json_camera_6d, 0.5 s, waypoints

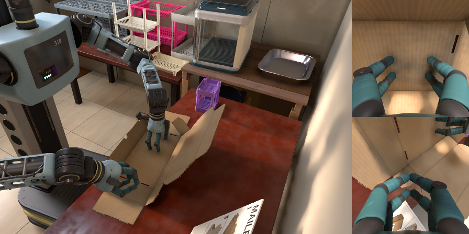R -137 197 775, 54 37 76, 47 -88 9, 0, tips 18 -8 131, 19 5 131, -19 6 131, -19 -7 131. L -74 104 1049, -2 79 61, 35 -56 75, 61, tips 19 39 131, 19 -38 131, -19 -38 131, -19 38 131. Base. Camera 1352, 2 -79 -61
{"right": {"position": [-0.137, 0.197, 0.775], "rotation": [-0.701, -0.309, 0.642, 0.470, -0.878, 0.091], "gripper": 0.000, "thumb": [0.018, -0.008, 0.131], "index": [0.019, 0.005, 0.131], "middle": [-0.019, 0.006, 0.131], "ring": [-0.019, -0.007, 0.131]}, "left": {"position": [-0.074, 0.104, 1.049], "rotation": [-0.937, -0.228, 0.264, 0.348, -0.564, 0.749], "gripper": 0.061, "thumb": [0.019, 0.039, 0.131], "index": [0.019, -0.038, 0.131], "middle": [-0.019, -0.038, 0.131], "ring": [-0.019, 0.038, 0.131]}, "base": [0.000, 0.000, 0.000]}

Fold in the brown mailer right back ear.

{"right": {"position": [-0.137, 0.212, 0.767], "rotation": [-0.623, -0.400, 0.672, 0.426, -0.894, -0.138], "gripper": 0.000, "thumb": [0.018, -0.005, 0.130], "index": [0.019, 0.001, 0.129], "middle": [-0.019, 0.003, 0.129], "ring": [-0.019, -0.003, 0.129]}, "left": {"position": [-0.075, 0.110, 1.055], "rotation": [-0.938, -0.227, 0.263, 0.347, -0.564, 0.749], "gripper": 0.059, "thumb": [0.019, 0.038, 0.131], "index": [0.019, -0.037, 0.131], "middle": [-0.019, -0.039, 0.131], "ring": [-0.019, 0.038, 0.131]}, "base": [0.000, 0.000, 0.000]}
